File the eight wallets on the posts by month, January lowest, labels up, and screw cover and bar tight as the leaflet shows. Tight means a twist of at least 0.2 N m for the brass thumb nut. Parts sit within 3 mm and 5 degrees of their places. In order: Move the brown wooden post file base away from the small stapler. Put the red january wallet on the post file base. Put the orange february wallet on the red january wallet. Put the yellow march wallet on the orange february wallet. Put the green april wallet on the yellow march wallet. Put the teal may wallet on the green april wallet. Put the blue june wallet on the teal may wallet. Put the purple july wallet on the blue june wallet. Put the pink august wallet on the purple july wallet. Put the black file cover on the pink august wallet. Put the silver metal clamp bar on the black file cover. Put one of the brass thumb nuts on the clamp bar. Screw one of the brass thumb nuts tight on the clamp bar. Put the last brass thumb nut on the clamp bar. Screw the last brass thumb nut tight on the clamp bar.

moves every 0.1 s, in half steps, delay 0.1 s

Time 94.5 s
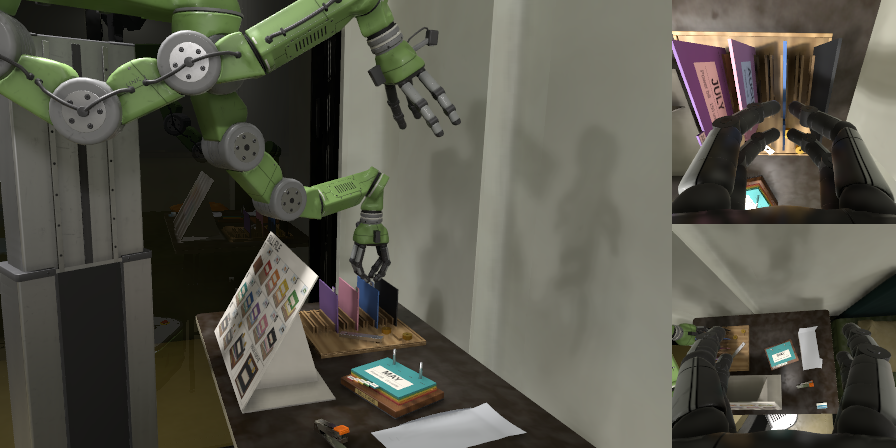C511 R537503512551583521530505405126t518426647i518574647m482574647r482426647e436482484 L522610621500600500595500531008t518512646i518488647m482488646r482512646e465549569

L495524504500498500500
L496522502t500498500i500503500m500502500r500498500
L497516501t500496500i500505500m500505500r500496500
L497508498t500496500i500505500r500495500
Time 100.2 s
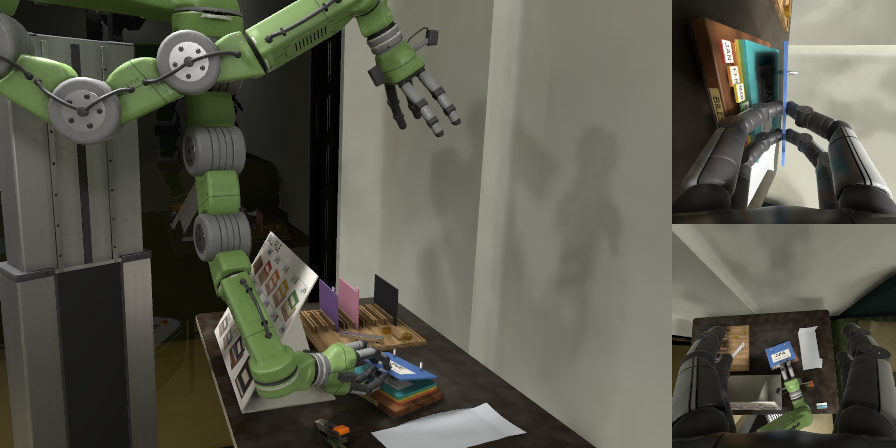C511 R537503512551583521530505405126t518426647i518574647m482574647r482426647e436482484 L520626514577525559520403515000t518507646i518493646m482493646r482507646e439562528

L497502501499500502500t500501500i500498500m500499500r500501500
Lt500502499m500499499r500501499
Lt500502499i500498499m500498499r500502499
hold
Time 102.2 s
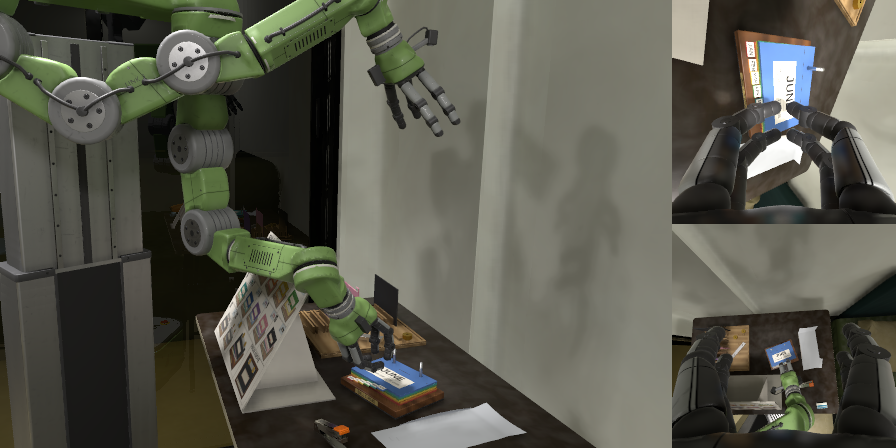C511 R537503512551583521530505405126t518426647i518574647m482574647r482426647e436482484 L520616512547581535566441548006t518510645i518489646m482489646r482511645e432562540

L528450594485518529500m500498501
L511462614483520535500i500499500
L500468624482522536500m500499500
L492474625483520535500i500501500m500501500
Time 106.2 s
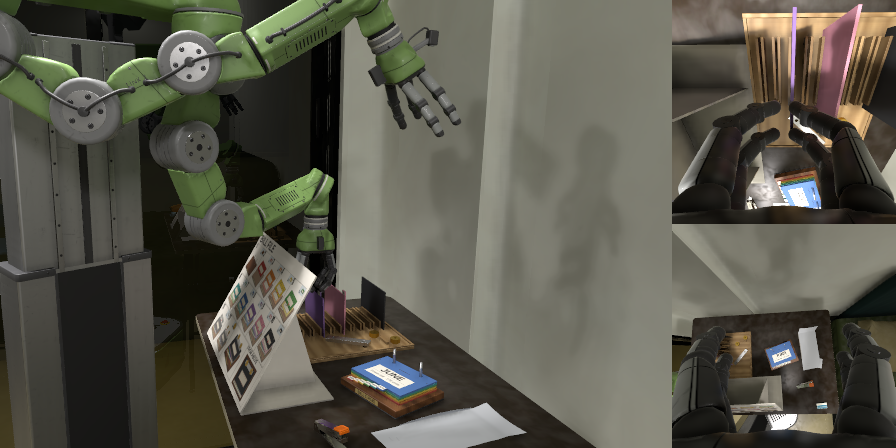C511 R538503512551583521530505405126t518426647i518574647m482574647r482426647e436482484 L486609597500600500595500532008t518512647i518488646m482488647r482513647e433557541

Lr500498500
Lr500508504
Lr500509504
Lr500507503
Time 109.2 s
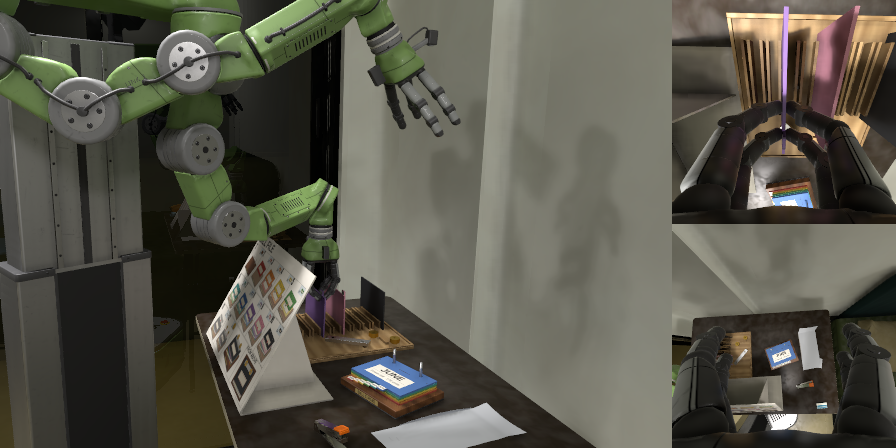C511 R537503512551583521530505405126t518426647i518574647m482574647r482426647e436482484 L489616600500600500594500534000t518507647i518492646m482493646r482507646e436558544

L498490499
L501482496
L505472482
L509464465
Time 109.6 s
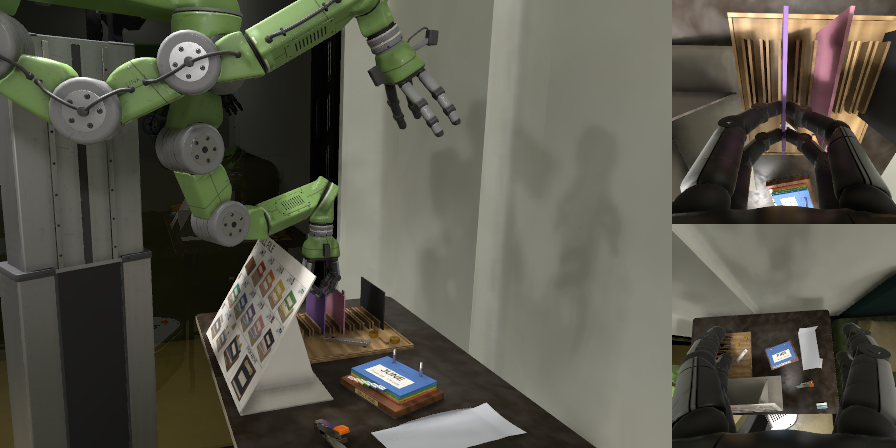C511 R537503512551583521530505405126t518426647i518574647m482574647r482426647e436482484 L489613599500600500594500534000t518506646i518493646m482493646r482506646e436558544

L518460442
L527462419
L536468401
L540472392498498499500
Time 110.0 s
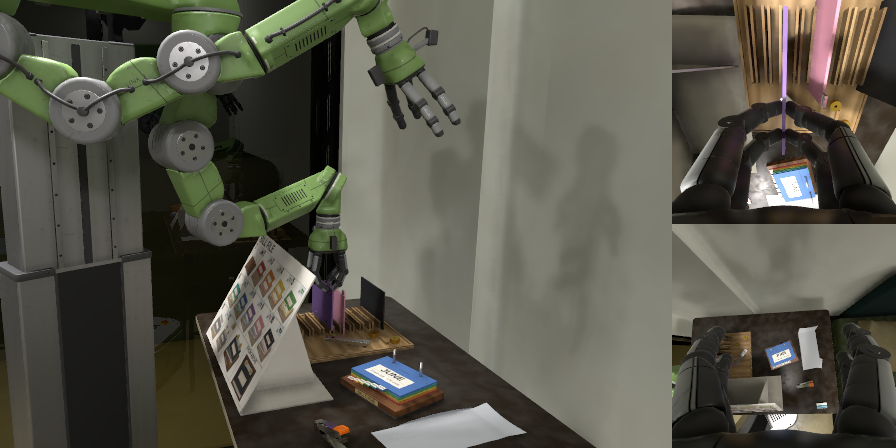C511 R537503512551583521530505405126t518426647i518574647m482574647r482426647e436482484 L496605583500600501594500534000t518506646i518493646m482493646r482506646e432557540

L548476392499498494500
L555476395501500488500
L565478402504500483500
L573478407506498477500
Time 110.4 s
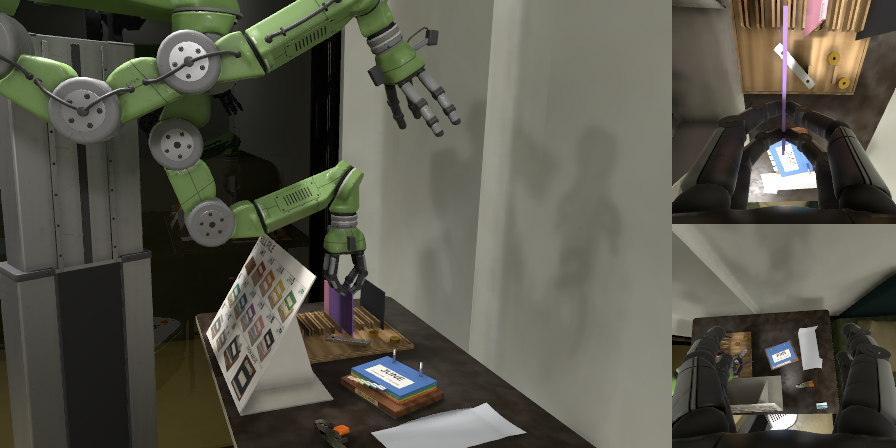C511 R537503512551583521530505405126t518426647i518574647m482574647r482426647e436482484 L506600563505600503594494535000t518506646i518493646m482493646r482506646e431557540

L578480411508496471500
L576482411511494466500
L566488412515492464500
L555496409517488461500
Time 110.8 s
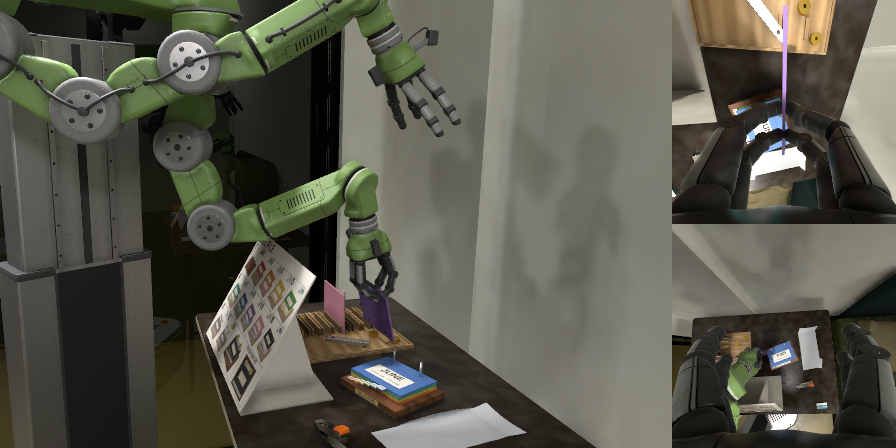C511 R538503512551583521530505405126t518426647i518574647m482574647r482426647e436482484 L524597542527595514588469537000t518506646i518493646m482493646r482506646e434559540

L545504407518484456500
L532512408519482455500
L514520415522484454500
L499526424524484454500
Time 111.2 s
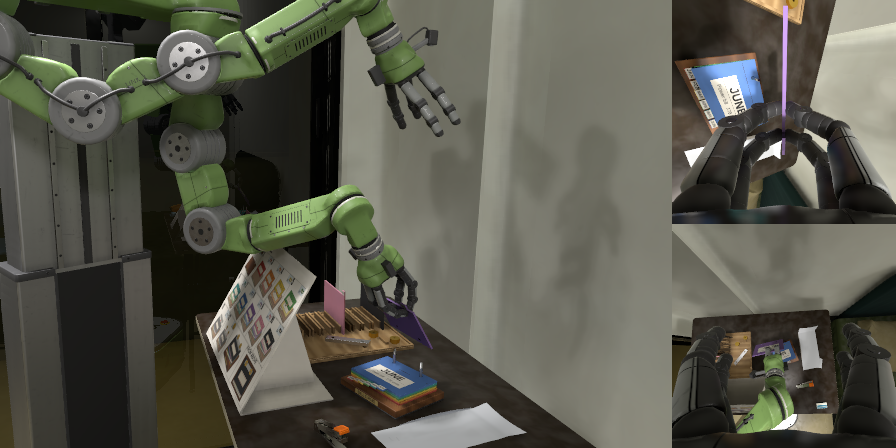C511 R537503512551583521530505405126t518426647i518574647m482574647r482426647e436482484 L532598525549582530572443540000t518506646i518493646m482493646r482506646e433561540

L481534436526486452500
L463542448527488453500
L451546459529492454500
L445546470529494457500
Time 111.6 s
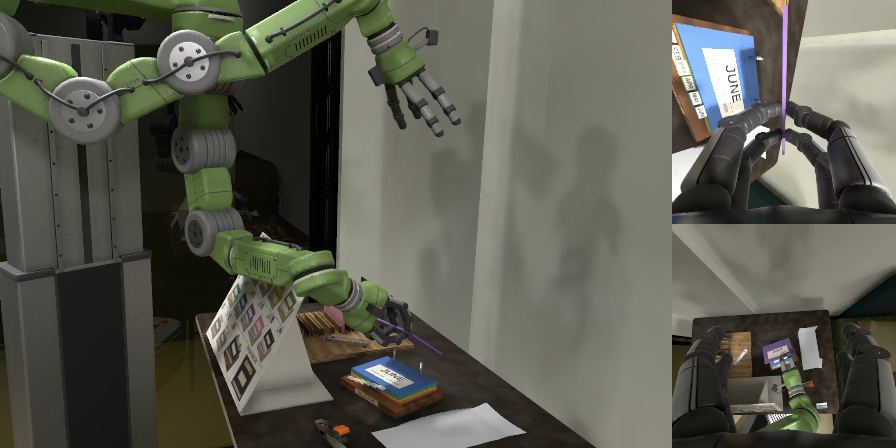C511 R537503512551583521530505405126t518426647i518574647m482574647r482426647e436482484 L528605513568553551543415531000t518506646i518493646m482493646r482506646e434562538

L449546482527498460500
L455546491527502465500
L464544499520502475500
L475538505512502482500
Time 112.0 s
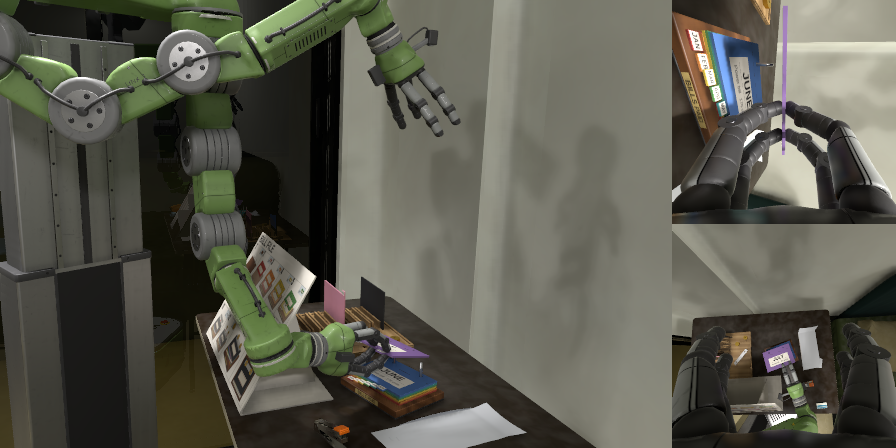C511 R537503512551583521530505405126t518426647i518574647m482574647r482426647e436482484 L518615510578521559517402512000t518506646i518493646m482493646r482506646e437563532

L487526505507502490500
L493516503
hold
hold
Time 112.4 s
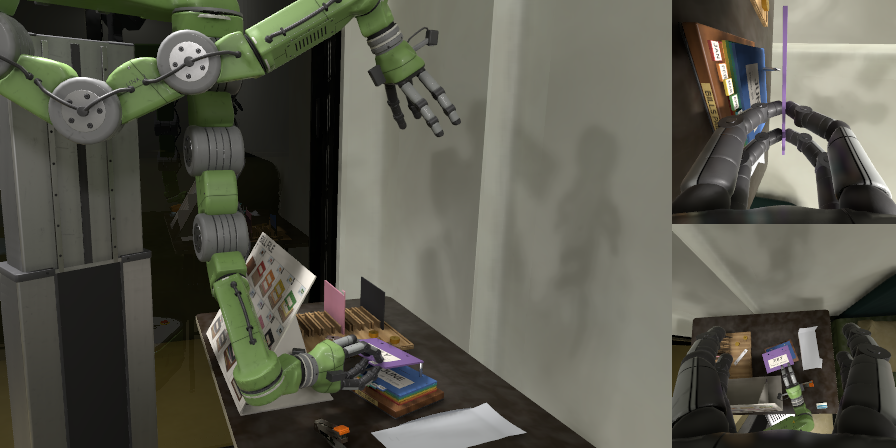C511 R537503512551583521530505405126t518426647i518574647m482574647r482426647e436482484 L516620511580513559511401507000t518506646i518493646m482493646r482506646e439562526

hold
L502498497
L507498490
L510498485500498500500
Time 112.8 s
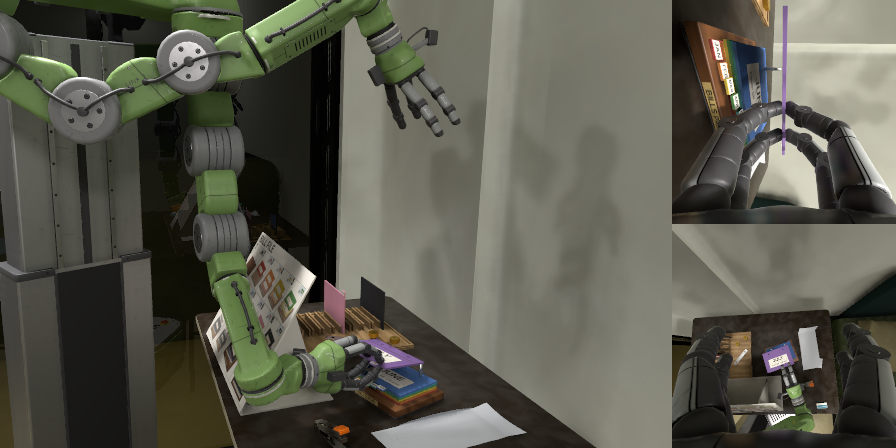C511 R537503512551583521530505405126t518426647i518574647m482574647r482426647e436482484 L517620510580514559511401508000t518506646i518493646m482493646r482506646e439562526

L509498484
L507498486
L507498490
hold
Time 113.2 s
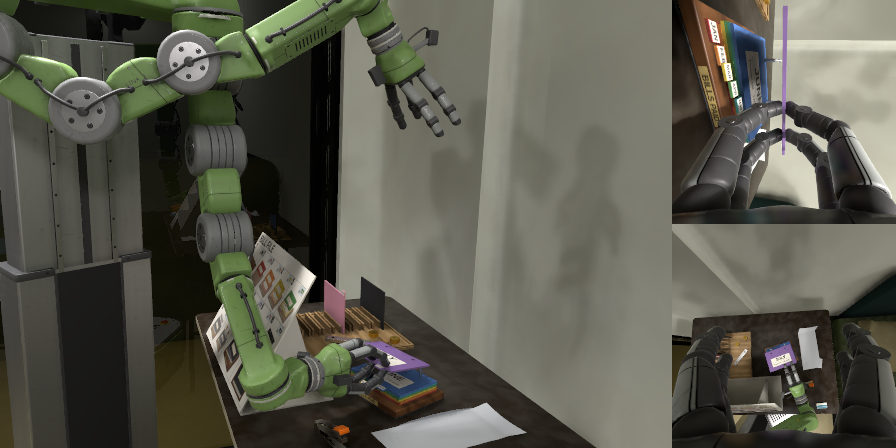C511 R537503512551583521530505405126t518426647i518574647m482574647r482426647e436482484 L519620507579514560511401508000t518506646i518493646m482493646r482506646e442561521

L498498499
Lt500477486i500535476r500467478
hold
hold
L502498504
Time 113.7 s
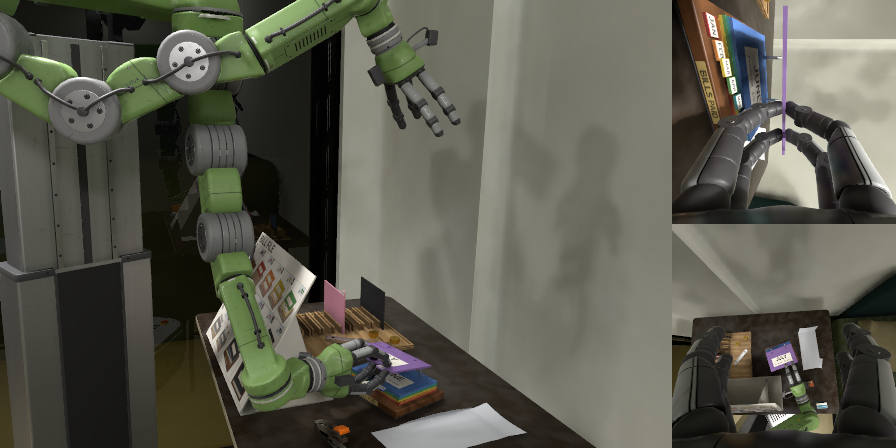C511 R537503512551583521530505405126t518426647i518574647m482574647r482426647e436482484 L519620507579514560511401508000t518506646i518493646m482493646r482506646e443560520

L509500508
L514502515
L514502515
L509504511
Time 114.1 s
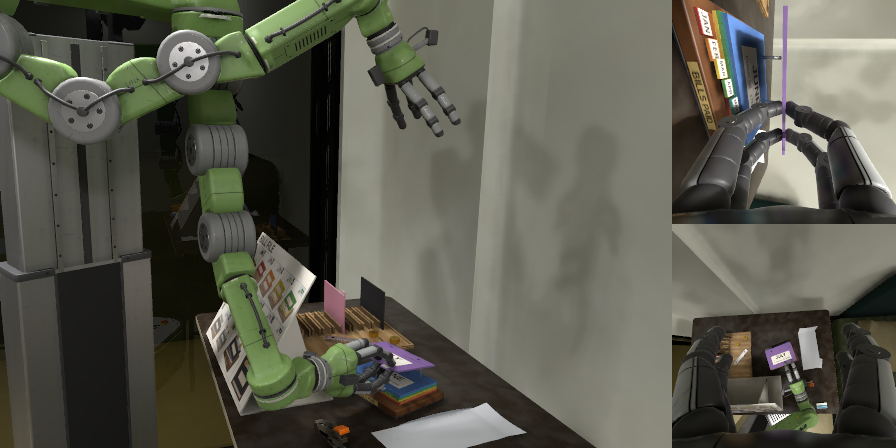C511 R537503512551583521530505405126t518426647i518574647m482574647r482426647e436482484 L522621509579514560511401508000t518506646i518493646m482493646r482506646e443560520

L502506504
L500508500499500502500
L498510499497500505500
L499510502492500512500
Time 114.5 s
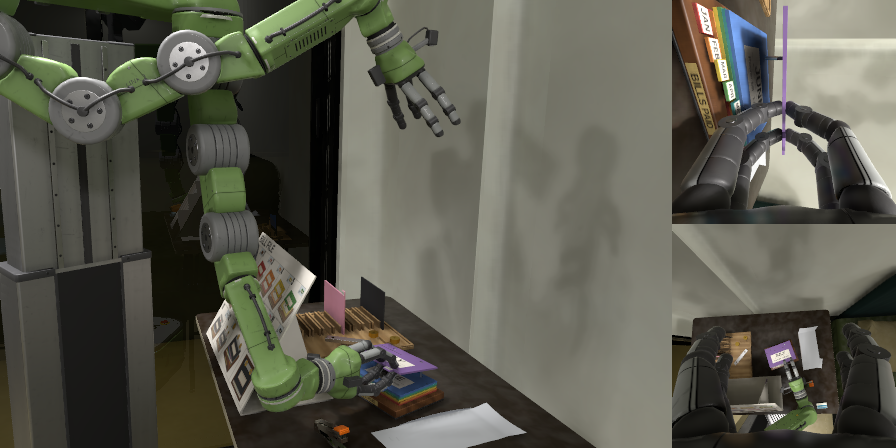C511 R537503512551583521530505405126t518426647i518574647m482574647r482426647e436482484 L523623510579515560512401508000t518506646i518493646m482493646r482506646e444560520

L501508503488500514500t500482490i500528483m500527484r500474485
L499504502490500510500t500494497i500510496m500510496r500490496
L497502501495500507500t500501500i500499500m500499500r500501500
L498502499t500501500m500499500
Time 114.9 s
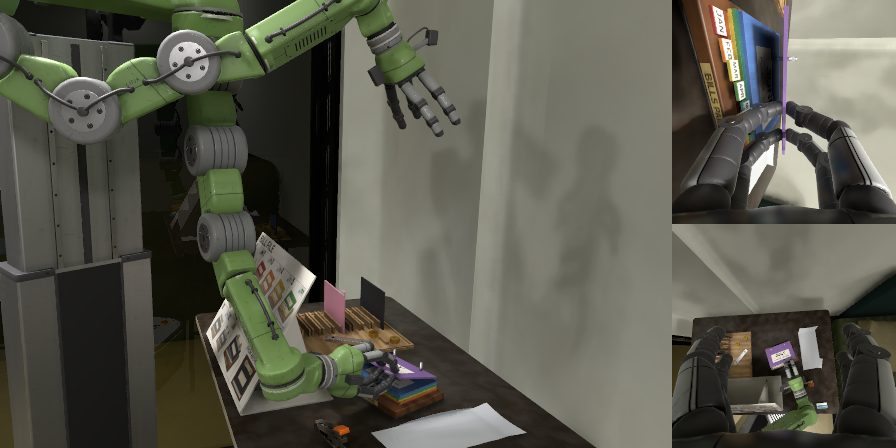C511 R537503512551583521530505405126t518426647i518574647m482574647r482426647e436482484 L524625510577525558520403515000t518507646i518493646m482493646r482507646e442561524

L498502499499500502500t500501500i500498500m500499500r500501500
Lt500502499i500498499m500499499r500501499
Lt500503499i500497499m500497499r500503499
hold
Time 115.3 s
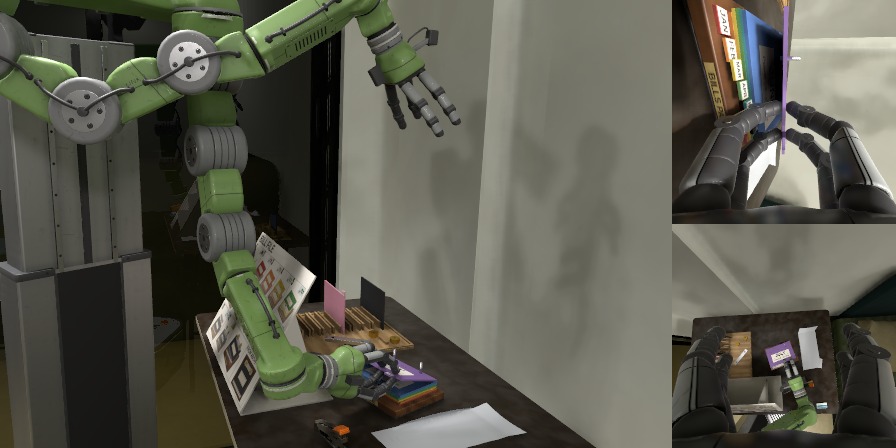C511 R537503512551583521530505405126t518426647i518574647m482574647r482426647e436482484 L524626510577527558522404515004t518509646i518490646m482490646r482509646e442561524

Lt500501500r500502500
hold
hold
hold
L499498502497500505500
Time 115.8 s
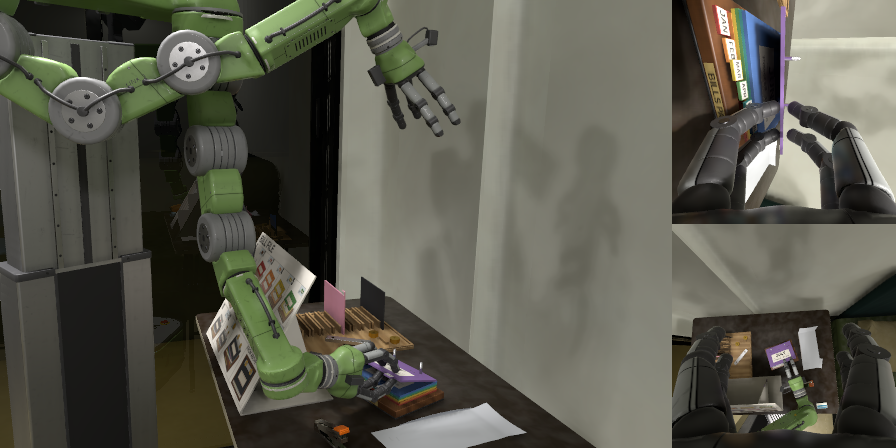C511 R537503512551583521530505405126t518426647i518574647m482574647r482426647e436482484 L524626510577527558522404515008t518511645i518488645m482488646r482512646e442561524

L501498503489498512500
L499500504482498522500
L502500504476498532500
L501500503471498536500
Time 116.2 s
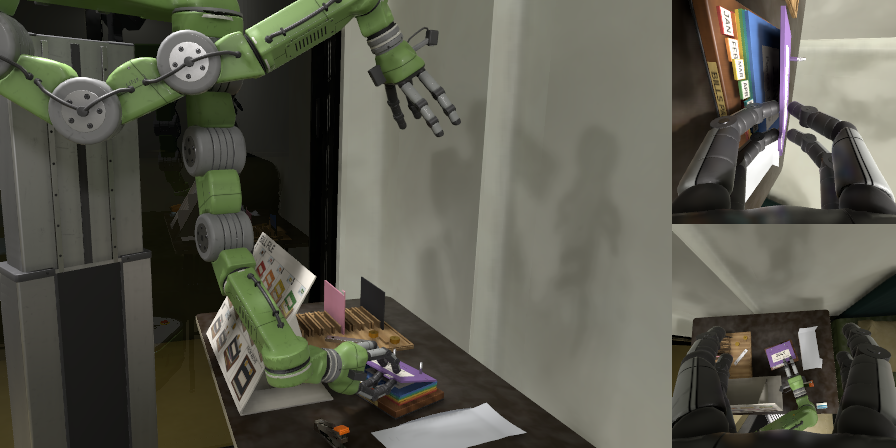C511 R537503512551583521530505405126t518426647i518574647m482574647r482426647e436482484 L524626510573538557530407522008t518511645i518488645m482488646r482512646e440562529

L497498498471498536500m500501500
L485496490474500531500
L477492484480500525500
L476476486484500520500
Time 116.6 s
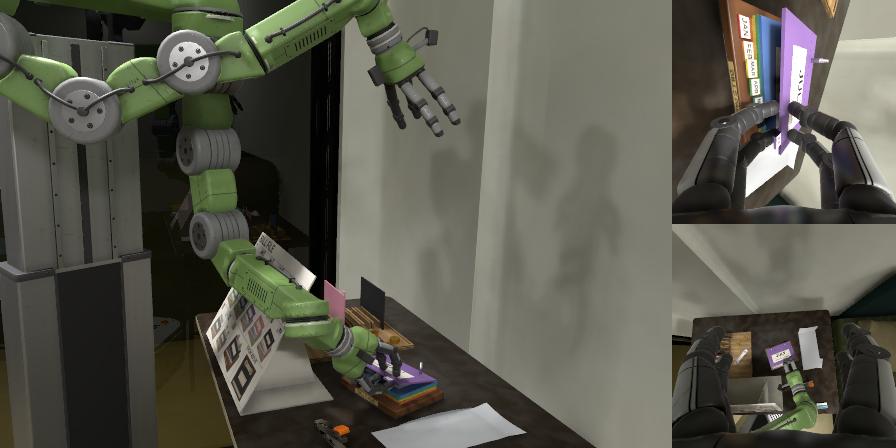C511 R537503512551583521530505405126t518426647i518574647m482574647r482426647e436482484 L523627509559566546552425540008t518511645i518488645m482488646r482512646e436562535

L484456491485502519500
L507436515486506520500
L529424539486508520500t500501501i500500501m500499501r500501501
L535430570487512523500t500502501
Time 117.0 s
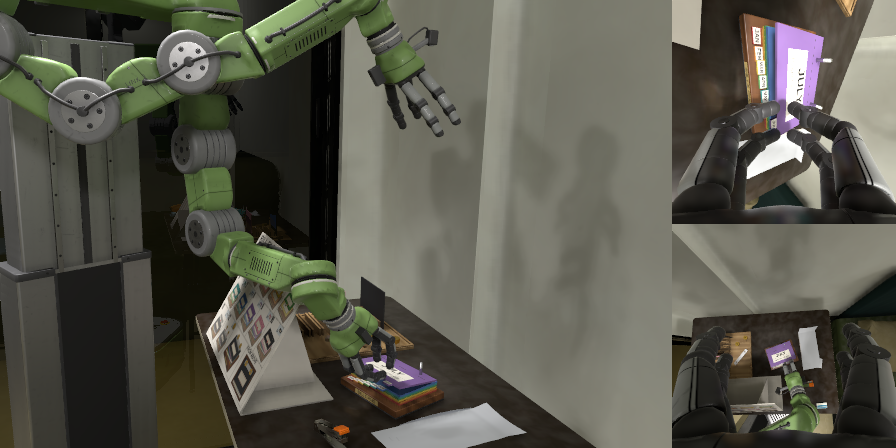C511 R537503512551583521530505405126t518426647i518574647m482574647r482426647e436482484 L521619508549579537563438547008t518511645i518488645m482489646r482512646e434562538

L530440594486516527500i500499501m500498501r500501501
L518454612483520532500m500499500r500501500
L504464622482522536500
L495472628482520536500
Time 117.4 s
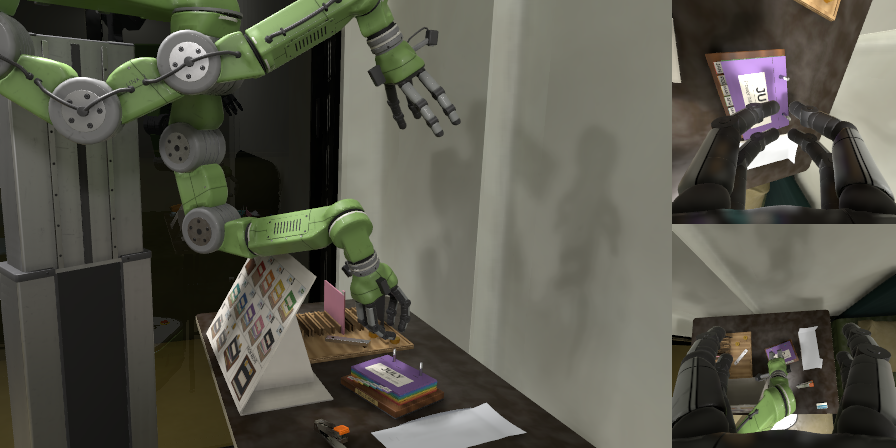C511 R537503512551583521530505405126t518426647i518574647m482574647r482426647e436482484 L527607526535591521579459545010t518513646i518487646m482487647r482513647e433560540

L488478627485518533500i500501500m500501500r500499500
L477486625489512526500t500496499i500506498m500506498r500494498
L464492623494508520500t500499500i500501500m500501500r500499500
L452500620497504515500
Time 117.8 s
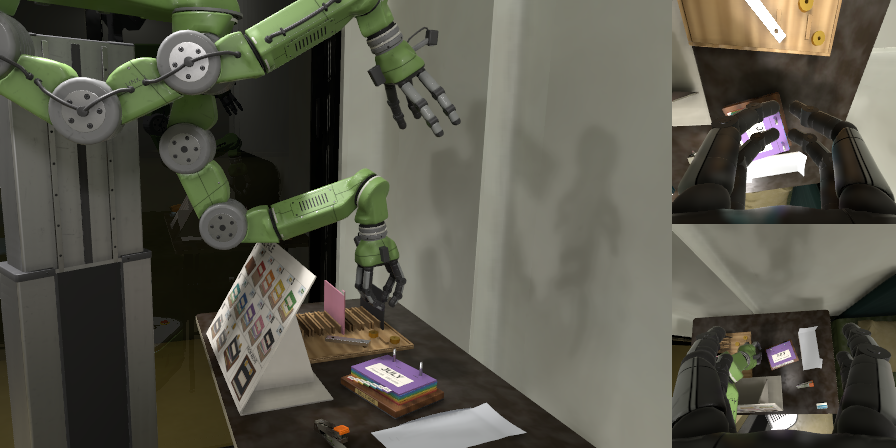C511 R537503512551583521530505405126t518426647i518574647m482574647r482426647e436482484 L524602553515599505591484537008t518512646i518488646m482488646r482512646e440558541

L445504620499502512500
L443504618500502510500
L445504620500502510500e515498525
L447508616500500510500e520498531
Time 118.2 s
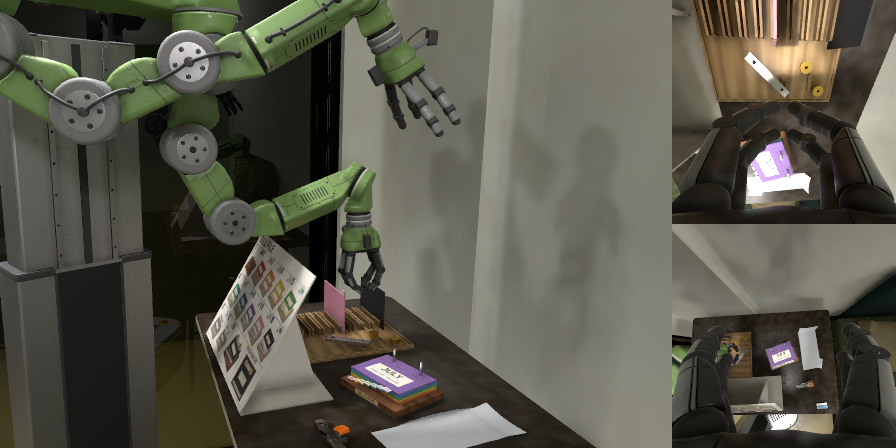C511 R537503512551583521530505405126t518426647i518574647m482574647r482426647e436482484 L513602578507600501593493535008t518512646i518488646m482488646r482512646e441556544

L451512607500500510500e524494536
L460518587502500508500e519494532
L468526561501500506500e513498523
L480526532502500504500e508502513
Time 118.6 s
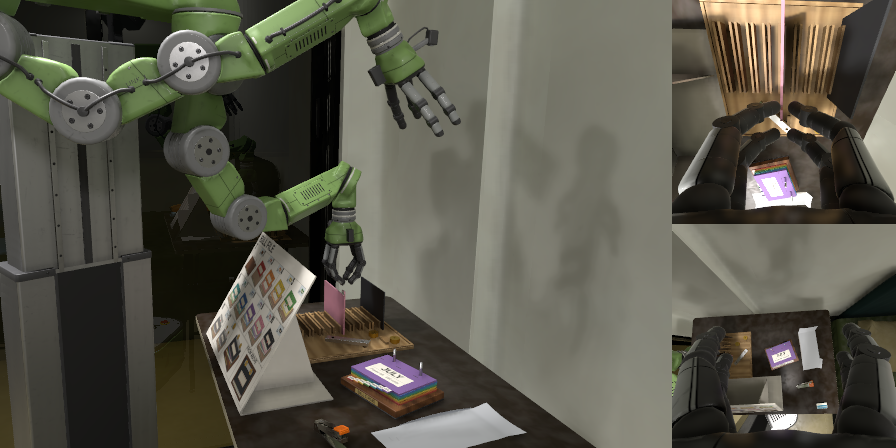C511 R538503512551583521530505405126t518426647i518574647m482574647r482426647e436482484 L504605601502600499594498535008t518512646i518488646m482488646r482512646e445556551

L491518513e504504505
L497510501e503502502
Le503500502
hold
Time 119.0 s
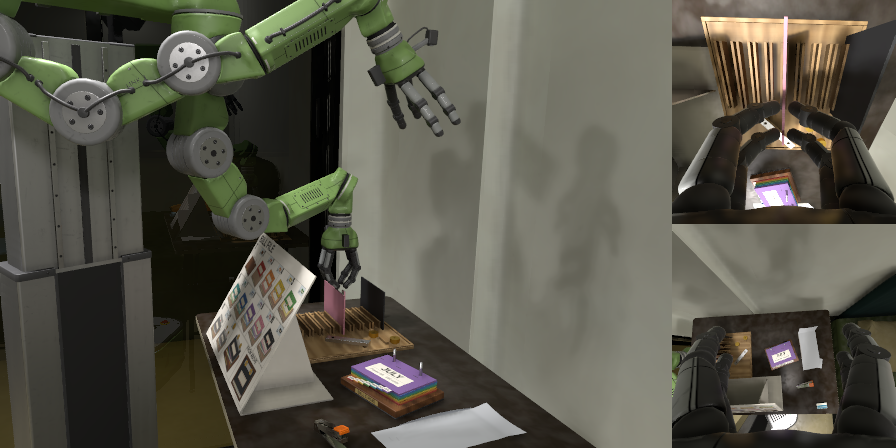C511 R537503512551583521530505405126t518426647i518574647m482574647r482426647e436482484 L501609605500600500594500535008t518512646i518488646m482488646r482512646e445556553

hold
L489498502
L479498502500502500500
L466498503
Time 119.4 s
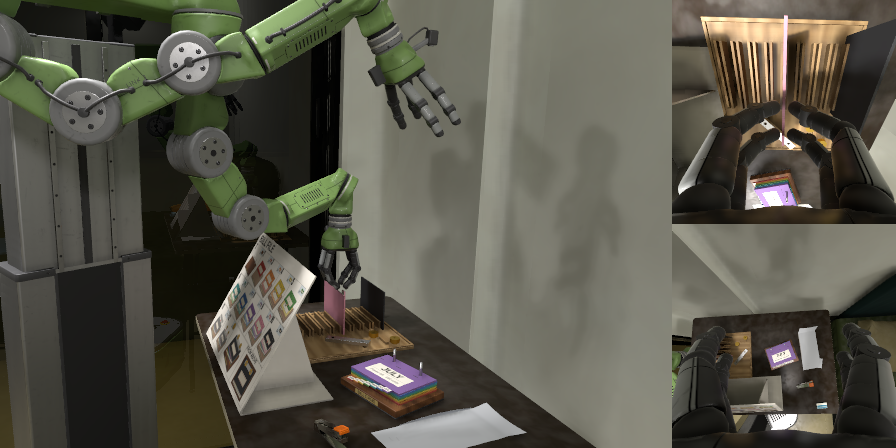C511 R537503512551583521530505405126t518426647i518574647m482574647r482426647e436482484 L501609605500600500594500535008t518512646i518488646m482488646r482512646e445556552

L455498505500502500500
L449498507
L449498507500502500500
L462498506
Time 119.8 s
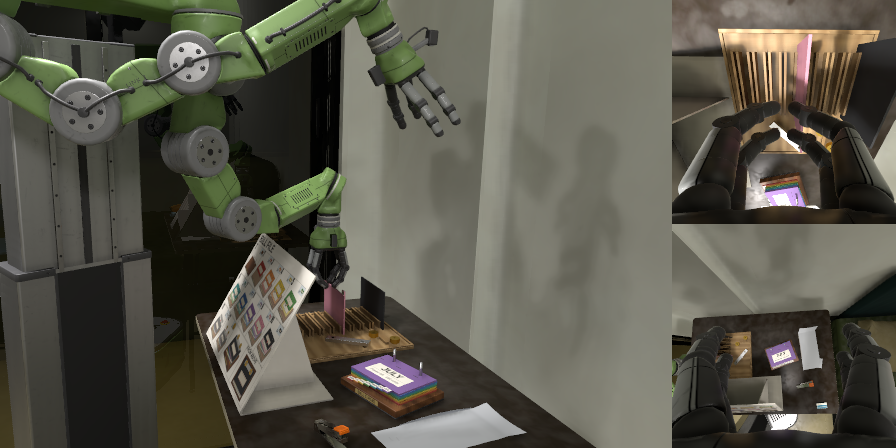C511 R537503512551583521530505405126t518426647i518574647m482574647r482426647e436482484 L492609606500600500594500533008t518512646i518488646m482488646r482512646e441557550

L475500505
hold
L494500501
hold
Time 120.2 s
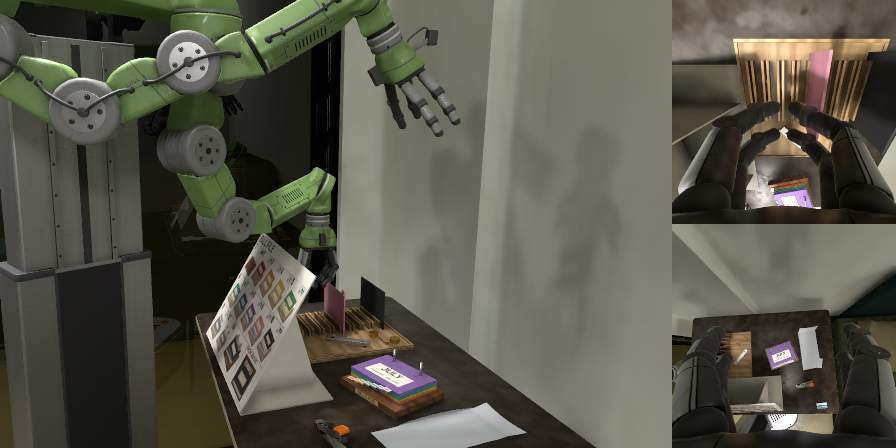C511 R537503512551583521530505405126t518426647i518574647m482574647r482426647e436482484 L487609607500600500594500533008t518512646i518488646m482488646r482512646e438557548

hold
L491498503
L483498508
L474498514500498500500
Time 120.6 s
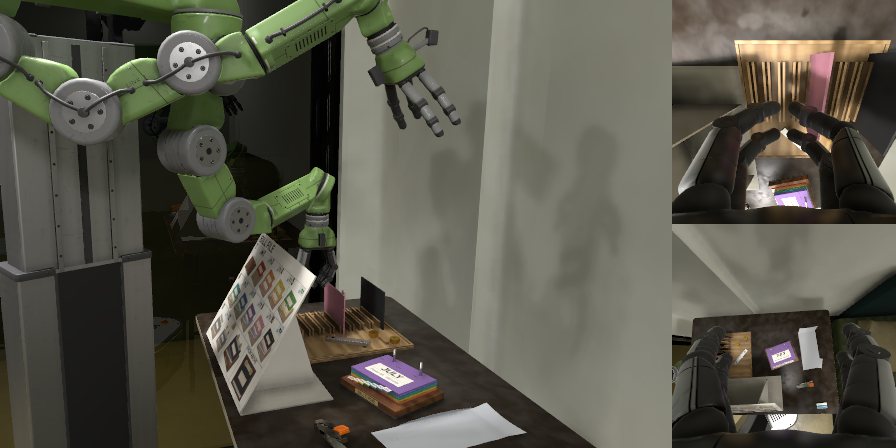C511 R537503512551583521530505405126t518426647i518574647m482574647r482426647e436482484 L486609608500600500595500533008t518512646i518488646m482488646r482512646e438557548

L469498520
L473498518500498500500
L479498512
L488500506
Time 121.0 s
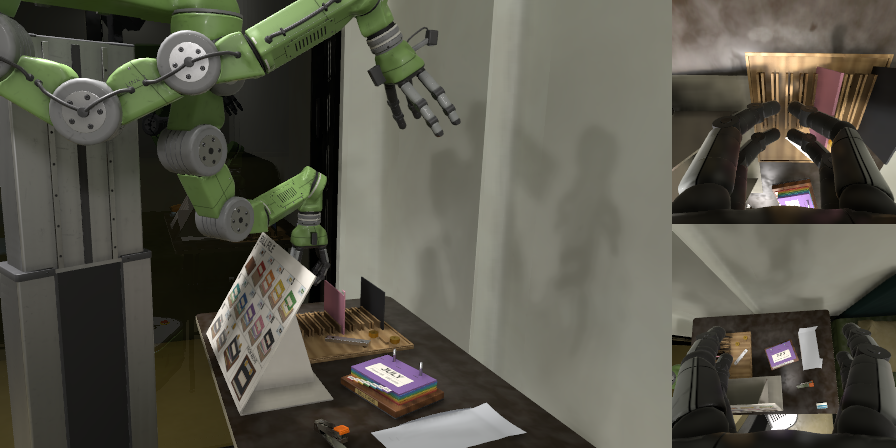C511 R537503512551583521530505405126t518426647i518574647m482574647r482426647e436482484 L481609611500600500594500534008t518512646i518488646m482488646r482512646e437557548

hold
L497498501
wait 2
L498506499500498500500
L501512498
